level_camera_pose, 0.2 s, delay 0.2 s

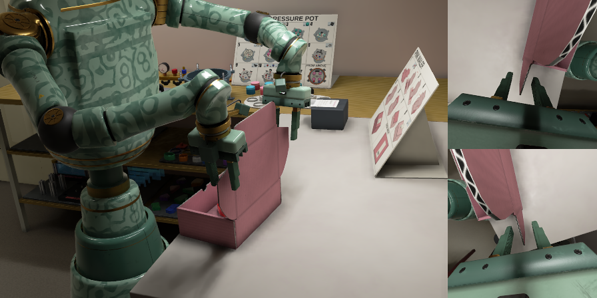R -39 514 1054, 8 98 16, 86 1 -51, 39. L 112 515 1305, -10 98 -15, -86 -1 50, 40. Base. Camera 1480, -3 38 92, 100 8 0
R490628514508598516586501449039 L528629576490598485414499550040 B500500500

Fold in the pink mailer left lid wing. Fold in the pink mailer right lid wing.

R490628514508598516586501449000 L528629576490598485414499550000
